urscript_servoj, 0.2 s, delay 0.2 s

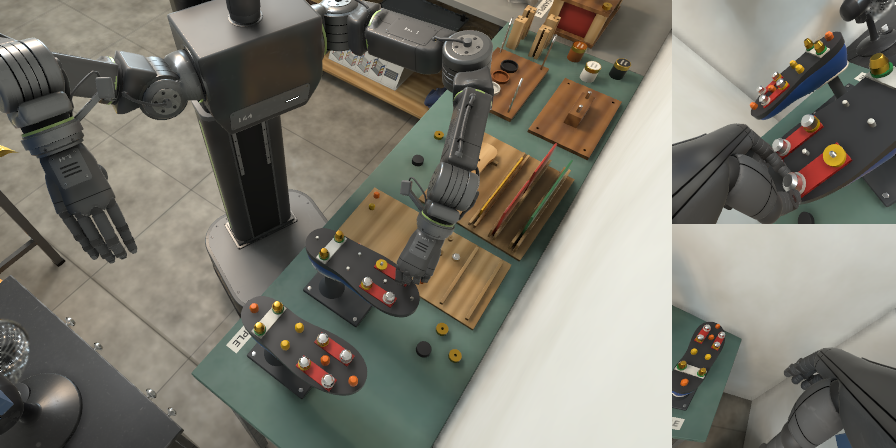R joints 6 122 24 101 -64 75 -158, 435 -368 476, 0 0 -100, 100 0 0, 81, tips 13 -10 103, 18 89 104, 3 90 105, -11 90 102, -24 88 86. L joints 99 27 -103 78 111 -49 -19, 602 33 198, 0 1 -100, -45 89 1, 5, tips 12 -28 103, 13 -53 105, 6 -38 53, -8 -35 47, -18 -35 43. Torso joints 664. Base. Camera 891 -315 1015, -47 30 -83, 52 85 2
servoj([0.1085, 2.1300, 0.4193, 1.7554, -1.1252, 1.3147, -2.7509]) # right
rq_move(0) # right
set_thumb([0.013, -0.010, 0.103]) # right
set_index([0.018, 0.089, 0.104]) # right
set_middle([0.003, 0.090, 0.105]) # right
set_ring([-0.011, 0.090, 0.102]) # right
set_little([-0.024, 0.088, 0.086]) # right
servoj([1.7345, 0.4715, -1.7896, 1.3540, 1.9301, -0.8478, -0.3302]) # left
rq_move(240) # left
set_thumb([0.012, -0.028, 0.103]) # left
set_index([0.013, -0.053, 0.105]) # left
set_middle([0.006, -0.038, 0.053]) # left
set_ring([-0.008, -0.035, 0.047]) # left
set_little([-0.018, -0.035, 0.043]) # left
set_torso([0.664])
set_base([0.000, 0.000, 0.0000])

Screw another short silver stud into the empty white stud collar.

servoj([1.7037, 0.4661, -1.7489, 1.3170, 1.9805, -0.8861, -0.4495]) # left
rq_move(232) # left
set_thumb([0.013, -0.026, 0.104]) # left
set_index([0.013, -0.054, 0.105]) # left
set_middle([0.006, -0.037, 0.054]) # left
set_ring([-0.008, -0.035, 0.048]) # left
set_little([-0.018, -0.034, 0.043]) # left
